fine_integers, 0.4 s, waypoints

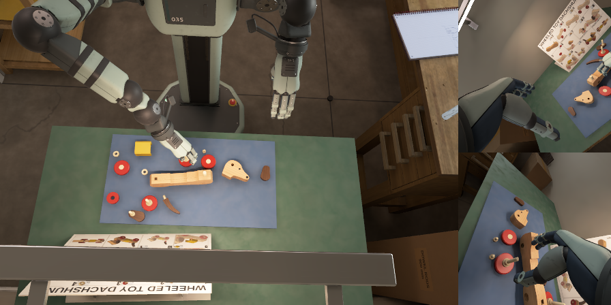R 475 -14 107, 0 0 -100, 61 79 0, 62, tips 13 2 105, 20 76 105, 5 77 105, -9 33 55. L 426 216 394, 0 0 -100, -100 0 0, 81, tips 13 10 103, 18 -89 104, 3 -89 105, -11 -90 102. Base. Camera 798 71 1065, -32 6 -95, -1 100 6
47454,-1411,10695,10140,29705,4,6232,1283,167,10454,2013,7637,10536,532,7681,10529,-859,3336,5493,42636,21644,39398,22214,-22195,-3,8060,1261,1029,10332,1775,-8900,10427,336,-8949,10526,-1056,-9013,10209,0,0,0

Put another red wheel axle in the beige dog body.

46860,-1134,1986,10134,29763,-47,6240,1288,166,10454,2010,7617,10534,528,7665,10532,-860,3346,5474,42727,21626,39361,22216,-22199,-12,8060,1261,1029,10332,1775,-8900,10427,336,-8949,10526,-1056,-9013,10209,-4,10,1
